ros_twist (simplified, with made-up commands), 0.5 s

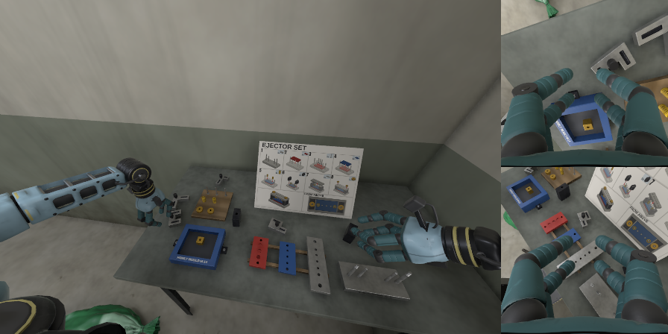R 416 -183 251, 38 65 -66, 86 -52 -1, 26, tips 19 -21 131, 19 21 131, -19 21 131, -19 -21 131. L 405 445 92, 0 0 -100, 99 -16 0, 27, tips 19 22 131, 19 -22 131, -19 -22 131, -19 22 131. Base. Camera 135 23 624, 76 20 -62, 26 -97 0

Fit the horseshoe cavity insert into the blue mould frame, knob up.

right_twist: {linear: {x: 0.000, y: 0.000, z: 0.000}, angular: {x: 0.00, y: 0.00, z: 0.00}}
right_gripper: {position: 0.026}
right_thumb: {thumb_x: 0.000, thumb_y: 0.000, thumb_z: 0.000}
right_index: {index_x: 0.000, index_y: 0.000, index_z: 0.000}
right_middle: {middle_x: 0.000, middle_y: 0.000, middle_z: 0.000}
right_ring: {ring_x: 0.000, ring_y: 0.000, ring_z: 0.000}
left_twist: {linear: {x: 0.080, y: -0.022, z: -0.008}, angular: {x: 0.00, y: -0.01, z: 0.02}}
left_gripper: {position: 0.027}
left_thumb: {thumb_x: 0.000, thumb_y: 0.000, thumb_z: 0.000}
left_index: {index_x: 0.000, index_y: 0.000, index_z: 0.000}
left_middle: {middle_x: 0.000, middle_y: 0.000, middle_z: 0.000}
left_ring: {ring_x: 0.000, ring_y: 0.000, ring_z: 0.000}
cmd_vel: {linear: {x: 0.000, y: 0.000}, angular: {z: 0.000}}
